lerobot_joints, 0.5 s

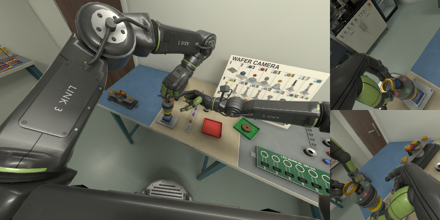R joints 95 50 -120 109 -107 -7 -94, 477 -35 152, -17 90 -40, 98 19 0, 52, tips 15 1 125, 15 92 126, 6 43 74, -10 40 66, -21 39 60. L joints 116 -11 -126 56 -43 114 6, 455 19 213, 1 6 -100, 68 -73 -3, 26, tips 15 -25 125, 24 -65 125, 6 -67 125, -10 -43 56, -22 -41 51. Torso joints 431. Base. Head 6 50. Camera 100 6 545, 63 7 -77, 10 -99 0
{"right_j1.pos": 95.2, "right_j2.pos": 50.0, "right_j3.pos": -120.3, "right_j4.pos": 109.4, "right_j5.pos": -106.7, "right_j6.pos": -7.3, "right_j7.pos": -94.5, "right_grip.pos": 54, "right_thumb_x.pos": 15.2, "right_thumb_y.pos": 1.2, "right_thumb_z.pos": 124.7, "right_index_x.pos": 15.2, "right_index_y.pos": 92.2, "right_index_z.pos": 125.8, "right_middle_x.pos": 6.0, "right_middle_y.pos": 43.4, "right_middle_z.pos": 74.3, "right_ring_x.pos": -9.6, "right_ring_y.pos": 40.4, "right_ring_z.pos": 66.0, "right_little_x.pos": -21.2, "right_little_y.pos": 39.2, "right_little_z.pos": 59.6, "left_j1.pos": 116.1, "left_j2.pos": -11.1, "left_j3.pos": -125.8, "left_j4.pos": 55.7, "left_j5.pos": -43.3, "left_j6.pos": 114.3, "left_j7.pos": 6.4, "left_grip.pos": 27, "left_thumb_x.pos": 15.3, "left_thumb_y.pos": -25.5, "left_thumb_z.pos": 124.6, "left_index_x.pos": 23.7, "left_index_y.pos": -65.0, "left_index_z.pos": 124.9, "left_middle_x.pos": 6.3, "left_middle_y.pos": -67.2, "left_middle_z.pos": 124.9, "left_ring_x.pos": -10.1, "left_ring_y.pos": -42.8, "left_ring_z.pos": 55.8, "left_little_x.pos": -21.8, "left_little_y.pos": -41.4, "left_little_z.pos": 50.8, "t1.pos": 430.8, "forward.pos": 0.0, "left.pos": 0.0, "turn_left.pos": 0.0, "pan.pos": 5.8, "tilt.pos": 50.4}

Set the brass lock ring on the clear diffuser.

{"right_j1.pos": 95.2, "right_j2.pos": 50.0, "right_j3.pos": -120.3, "right_j4.pos": 109.4, "right_j5.pos": -106.6, "right_j6.pos": -7.2, "right_j7.pos": -94.4, "right_grip.pos": 54, "right_thumb_x.pos": 15.2, "right_thumb_y.pos": 1.0, "right_thumb_z.pos": 124.7, "right_index_x.pos": 14.7, "right_index_y.pos": 92.2, "right_index_z.pos": 125.7, "right_middle_x.pos": 6.0, "right_middle_y.pos": 43.6, "right_middle_z.pos": 74.5, "right_ring_x.pos": -9.7, "right_ring_y.pos": 40.4, "right_ring_z.pos": 66.3, "right_little_x.pos": -21.0, "right_little_y.pos": 39.2, "right_little_z.pos": 60.0, "left_j1.pos": 113.6, "left_j2.pos": -10.2, "left_j3.pos": -122.8, "left_j4.pos": 56.6, "left_j5.pos": -50.4, "left_j6.pos": 114.9, "left_j7.pos": 10.1, "left_grip.pos": 11, "left_thumb_x.pos": 15.9, "left_thumb_y.pos": -36.0, "left_thumb_z.pos": 122.4, "left_index_x.pos": 22.9, "left_index_y.pos": -60.7, "left_index_z.pos": 123.9, "left_middle_x.pos": 6.1, "left_middle_y.pos": -61.3, "left_middle_z.pos": 122.9, "left_ring_x.pos": -10.2, "left_ring_y.pos": -43.1, "left_ring_z.pos": 55.6, "left_little_x.pos": -21.0, "left_little_y.pos": -40.6, "left_little_z.pos": 51.5, "t1.pos": 430.4, "forward.pos": 0.0, "left.pos": -0.2, "turn_left.pos": 0.0, "pan.pos": 5.8, "tilt.pos": 50.4}
